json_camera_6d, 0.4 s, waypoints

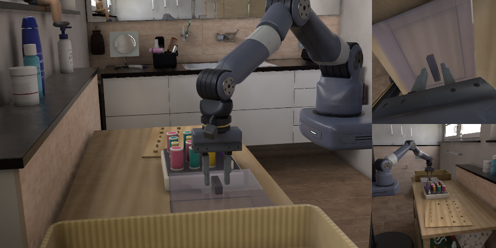R 72 129 1055, 3 97 23, -100 5 -7, 36. Base. Camera 1256, -3 -97 -23
{"arm": {"position": [0.072, 0.129, 1.055], "rotation": [0.082, 0.231, -0.969, -0.996, 0.046, -0.073], "gripper": 0.036}, "base": [0.000, 0.000, 0.000]}

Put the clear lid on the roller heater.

{"arm": {"position": [0.072, 0.138, 1.057], "rotation": [0.091, 0.229, -0.969, -0.995, 0.048, -0.082], "gripper": 0.036}, "base": [0.000, -0.001, 0.000]}
